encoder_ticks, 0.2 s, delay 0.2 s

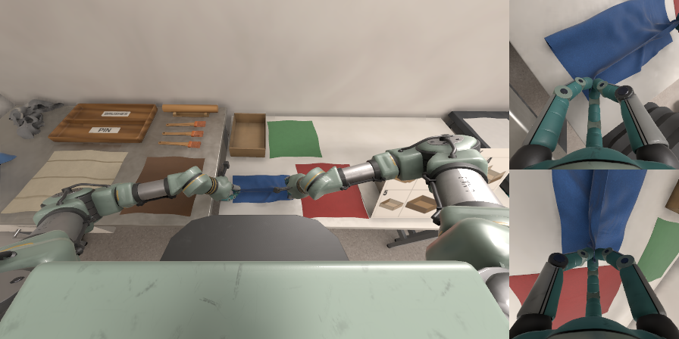R joints 71 40 -118 122 47 -75 146, 424 -152 844, 41 12 -91, 87 -34 35, 0, tips 0 -9 146, 6 5 147, -8 2 147. L joints 42 43 -80 118 -157 64 -26, 404 79 842, 26 -46 -85, 2 -88 48, 0, tips 0 6 148, 8 -6 149, -6 -3 149. Torso joints 471. Base. Head 0 57. Camera 96 0 1494, 54 0 -84, 0 -100 0
2859,2499,701,3437,2578,1198,3704,0,0,-9,146,6,5,147,-8,2,147,2531,2536,1140,3386,267,2776,1750,0,0,6,148,8,-6,149,-6,-3,149,471,0,0,2048,2047,2696

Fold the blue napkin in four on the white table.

2807,2506,710,3442,2535,1179,3719,5,0,5,139,-12,-7,135,11,-7,135,2492,2536,1134,3394,220,2766,1770,15,0,-11,139,-14,9,134,16,9,134,472,0,0,2048,2047,2696
